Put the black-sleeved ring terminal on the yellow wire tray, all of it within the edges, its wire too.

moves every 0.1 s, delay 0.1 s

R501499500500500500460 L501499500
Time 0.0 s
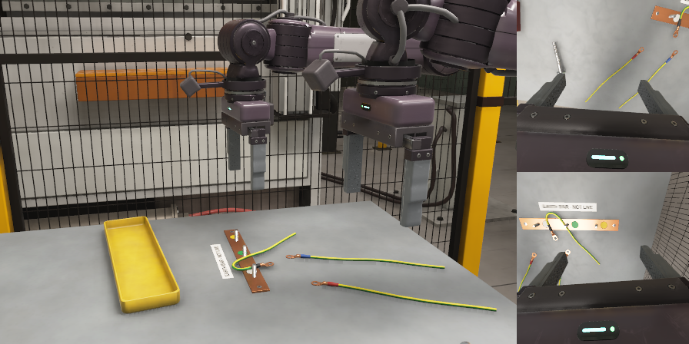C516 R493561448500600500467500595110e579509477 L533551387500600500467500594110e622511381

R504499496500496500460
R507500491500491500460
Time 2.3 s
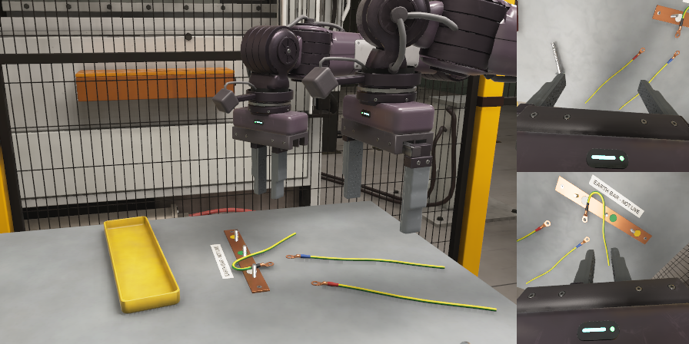C516 R503564434500600500425500567023e583511475 L533554387500600500467500594110e622512381

R500525500e497520500 L501525500e499520500
R501524500e497519500 L501524500e499520500
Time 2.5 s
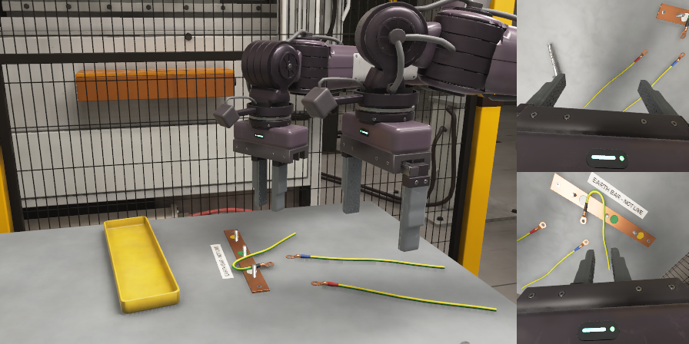C516 R503571434500600500425500567023e583518475 L533561387500600500467500594110e623520381

R502520500e498519499 L501520500e498520500
R501518500e498519499 L502518500e498519500
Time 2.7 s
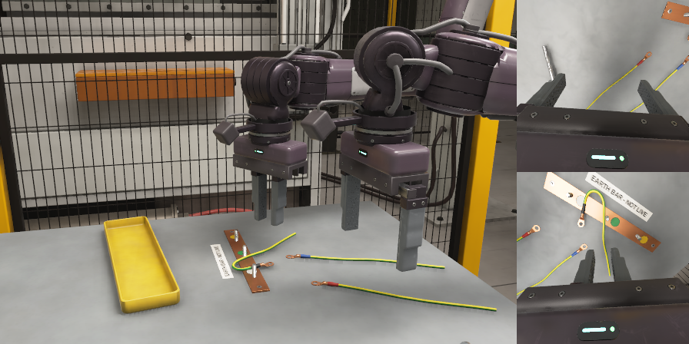C516 R503575434500600500426500567023e583520475 L533565387500600500467500594110e623522381

R501518500e498519498 L502517500e498519500
R501517500e498519498 L501517500e497519500
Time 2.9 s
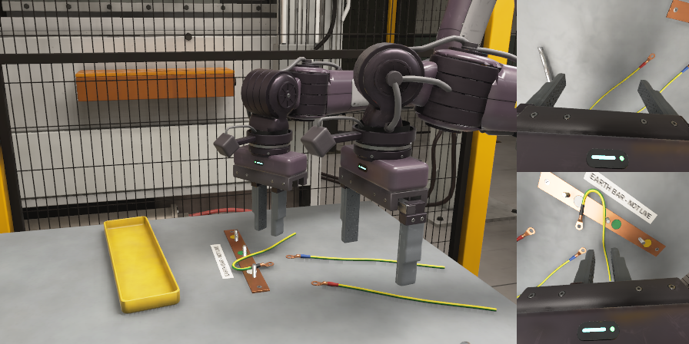C516 R503580434500600500425500567023e583527475 L533570387500600500467500594110e623529381

R501512500e498519497 L500513500e496519501
R501505500e498511498 L501506500e497511501
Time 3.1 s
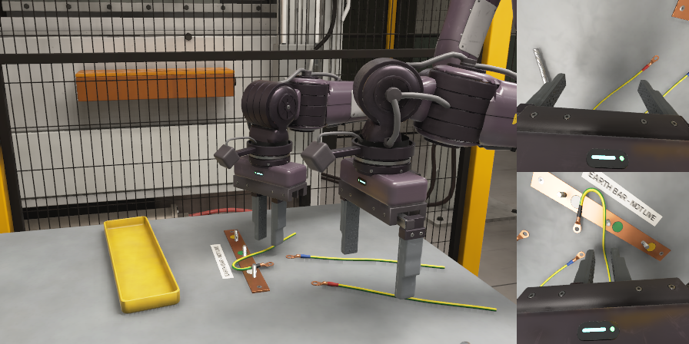C516 R503583434500600500425500567023e583529475 L533573387500600500467500594110e623531381

L501500500
hold
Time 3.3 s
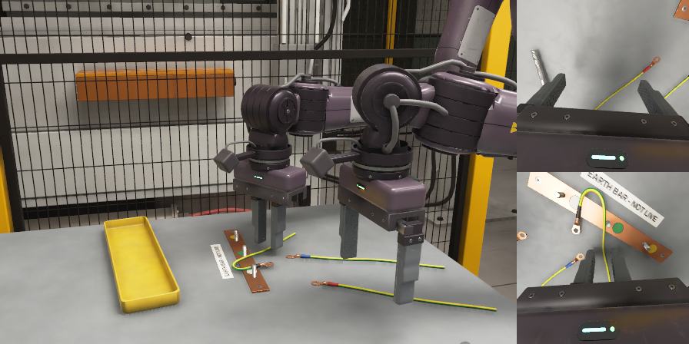C516 R503584434500600500426500567023e583532475 L533573387500600500467500594110e622534381

hold
hold
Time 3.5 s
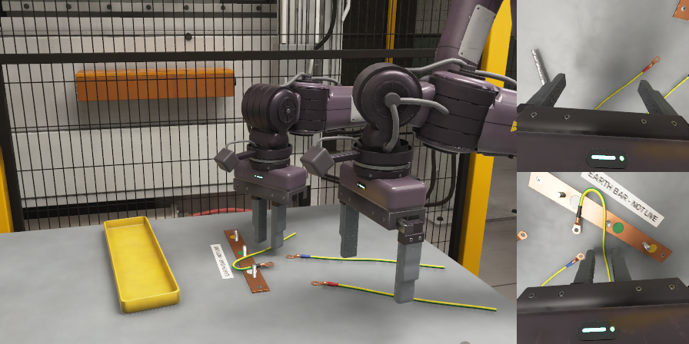C516 R503584434500600500425500567023e583532475 L533573387500600500467500594110e622534381

R501500500
R501502500
R501504500
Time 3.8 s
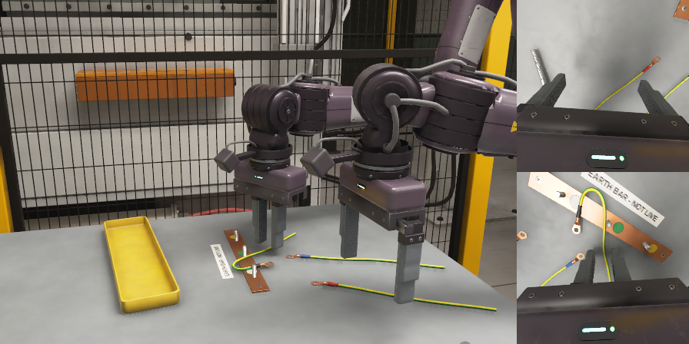C516 R503584434500600500425500567023e583532475 L533573387500600500467500594110e622534381

R501504500
R500504500500499499500
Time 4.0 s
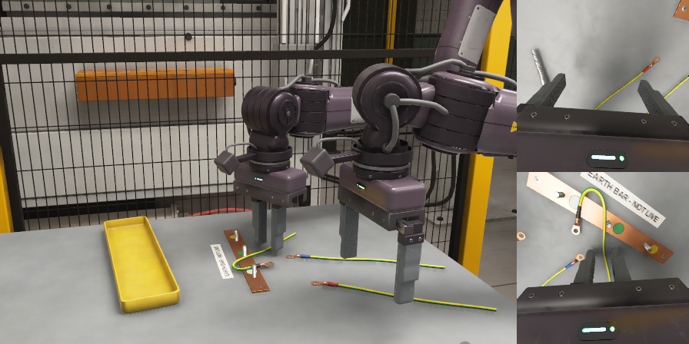C516 R503585434500600500425500567023e583532475 L533573387500600500467500594110e622534381

R500504500
R501504500
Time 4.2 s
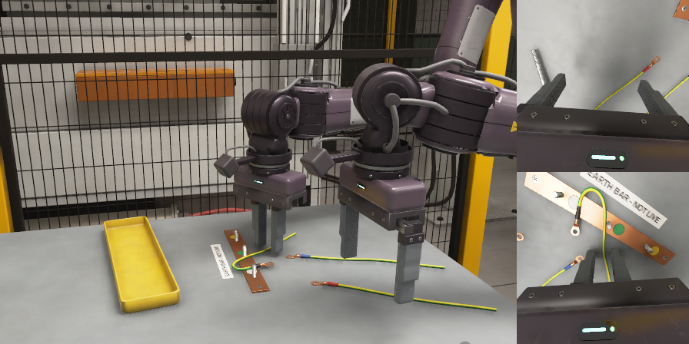C516 R502586434501600500425500566023e582532475 L533573387500600500467500594110e622534381

R501505500
R501505500
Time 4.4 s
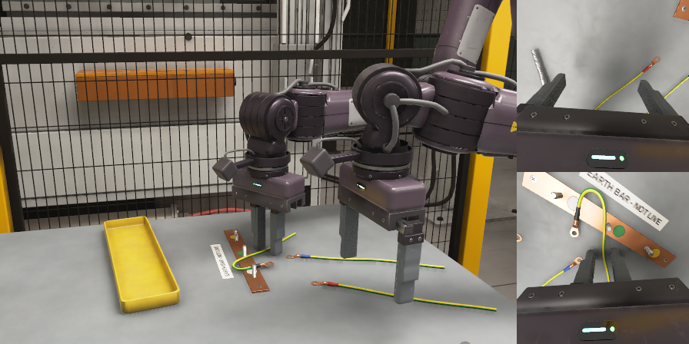C516 R502587434501600500425500566023e582532475 L533573387500600500467500594110e622534381

R501499500
hold
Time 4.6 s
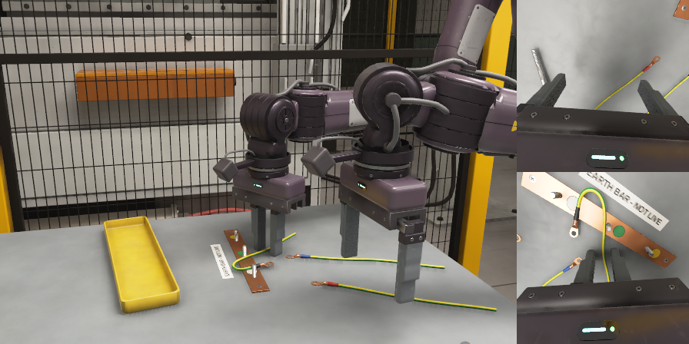C516 R502587434500600500425500566023e582532475 L533573387500600500467500594110e622534381

hold
hold
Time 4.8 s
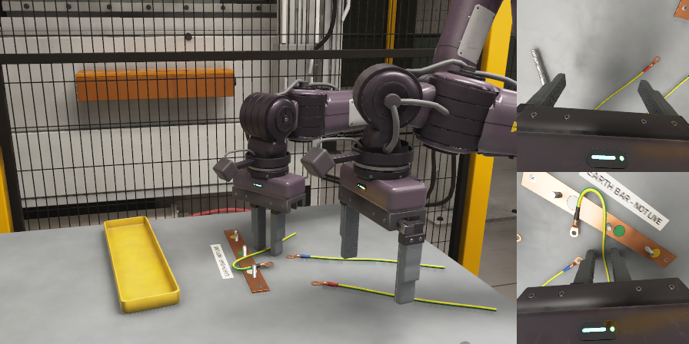C516 R502587434501600500425500566023e582532475 L533573387500600500467500594110e622534381

hold
hold
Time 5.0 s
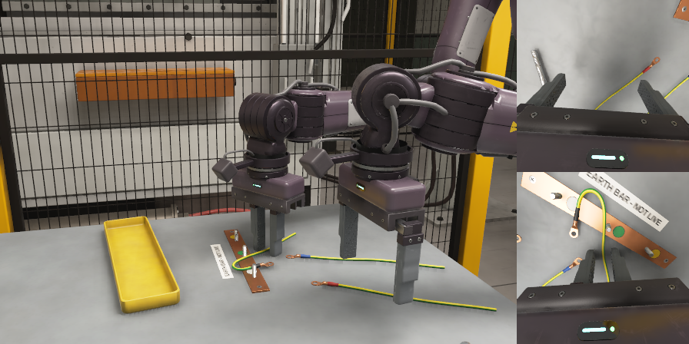C516 R502587434501600500425500566023e582532475 L533573387500600500467500594110e622534381

R501499500500500500476
hold
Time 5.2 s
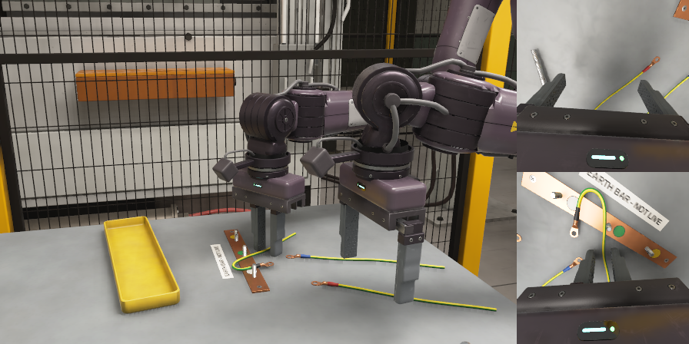C516 R502587434501600500425500566023e582532475 L533573387500600500467500594110e622534381

R501499500
hold
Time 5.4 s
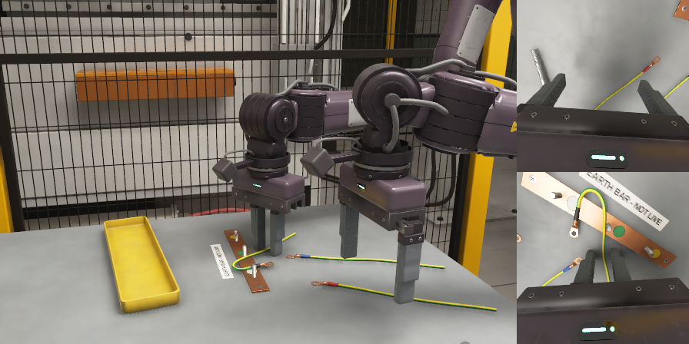C516 R502587434501600500425500566023e582532475 L533573387500600500467500594110e622534381

hold
hold
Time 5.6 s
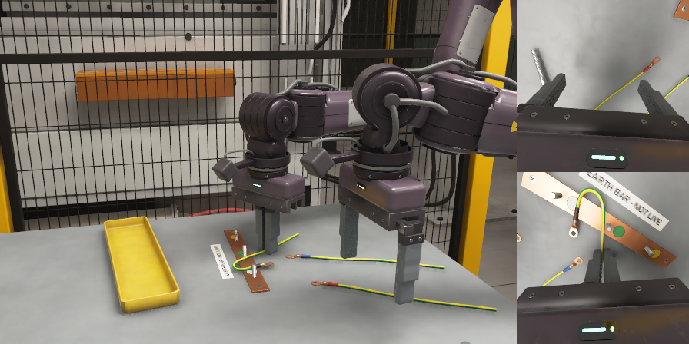C516 R502587434501600500425500566003e582532475 L533573387500600500467500594110e622534381

hold
hold
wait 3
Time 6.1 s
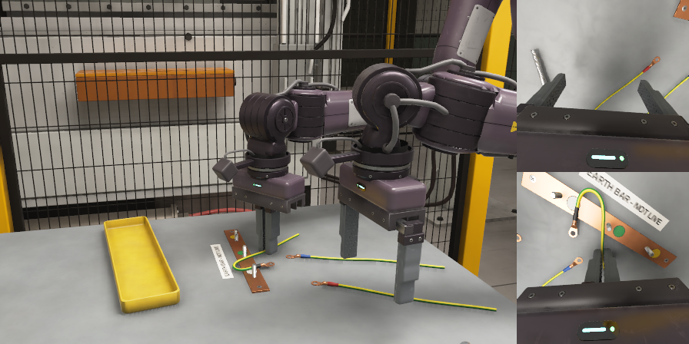C516 R502587434501600500425500566003e582532475 L533573387500600500467500594110e622534381

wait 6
R501488500500500501500e494498498
R501499500500500500500e498499499
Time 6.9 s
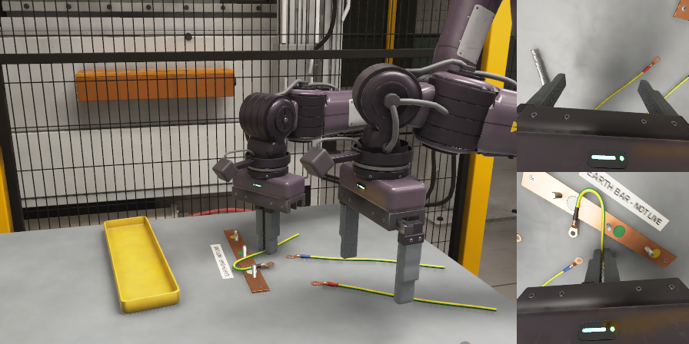C516 R503587434501600500425500566003e582532475 L533573387500600500467500594110e622534381

hold
hold
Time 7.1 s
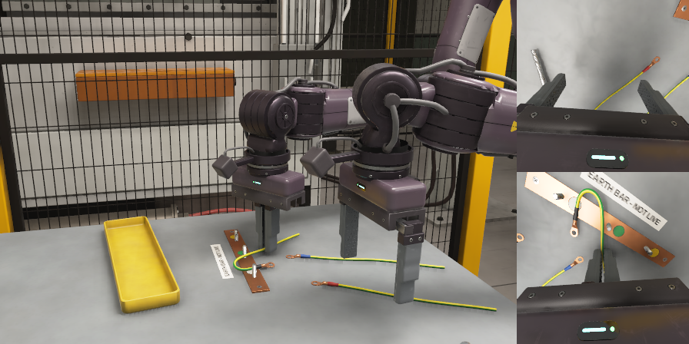C516 R502587434501600500425501566003e583532475 L533573387500600500467500594110e622534381

hold
hold
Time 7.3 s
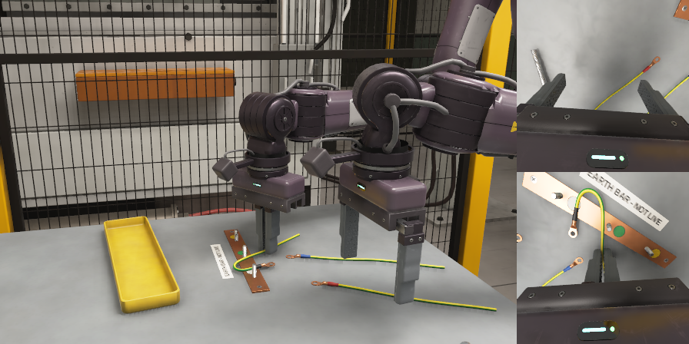C516 R502587434501600500425501566003e582532475 L533573387500600500467500594110e622534381

hold
hold
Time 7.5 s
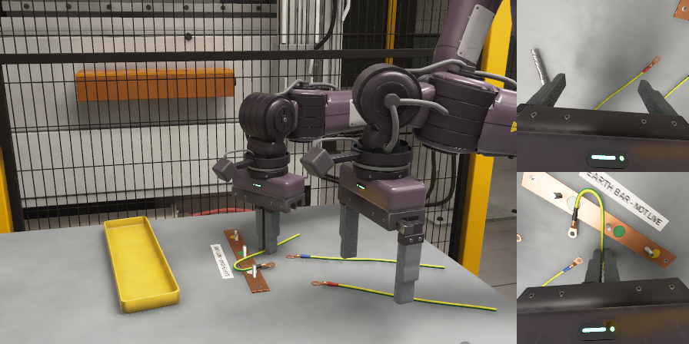C516 R502587434501600500425501566003e582532475 L533573387500600500467500594110e622534381

hold
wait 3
R500487500500499503500
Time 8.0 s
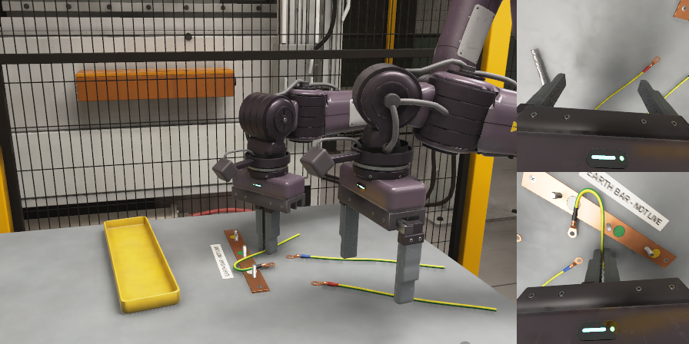C516 R502587434501600500425501566003e583532475 L533573387500600500467500594110e622534381

R498474499499498507500
R496462499499498510500e505503512
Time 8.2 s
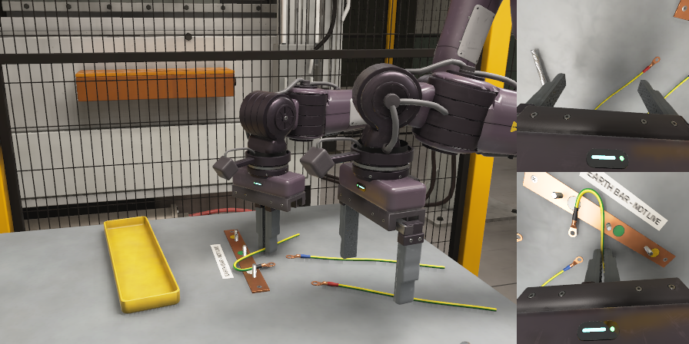C516 R502583434497600500424498565003e584533476 L533573387500600500467500594110e622534381

R494454499499497513500e501502516
R487454498499494514500e494499513
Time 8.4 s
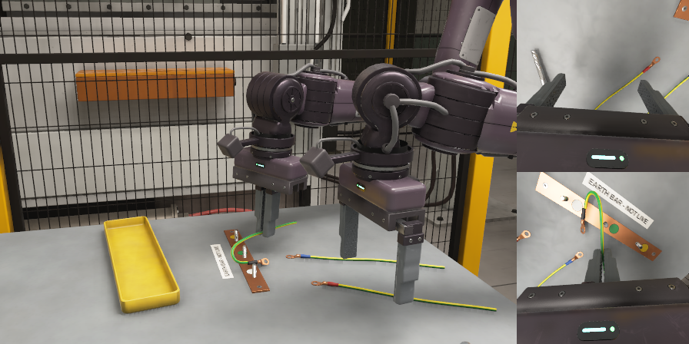C516 R501574433489599499424492564003e585533480 L533573387500600500467500594110e622534381

R478458496500491514500
R471470494503483510500
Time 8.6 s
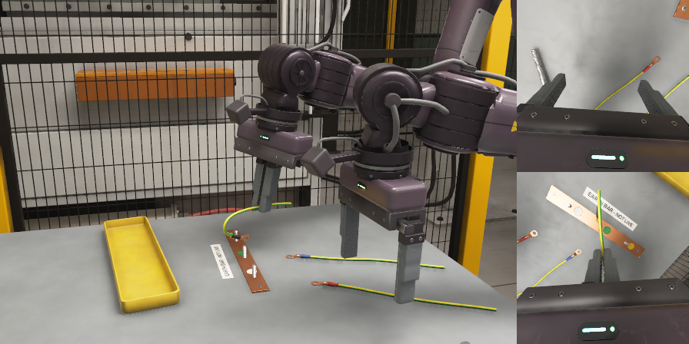C516 R498566433480598498422486561003e584533481 L533573387500600500467500594110e622534381

R467484493506476506500
R462492492507474505500
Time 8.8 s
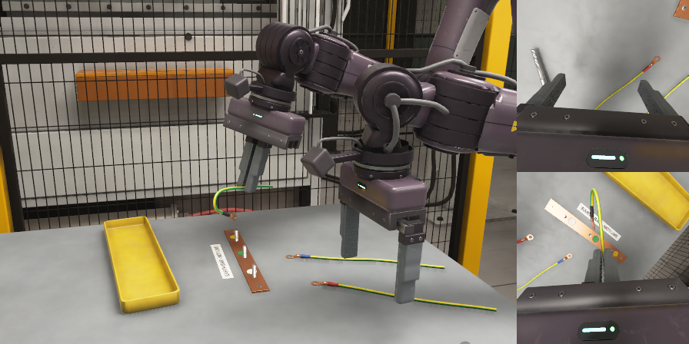C516 R490559432472596497415477546003e577531480 L533573387500600500467500594110e622534381

R459497492508473505500
R459500492508473505500
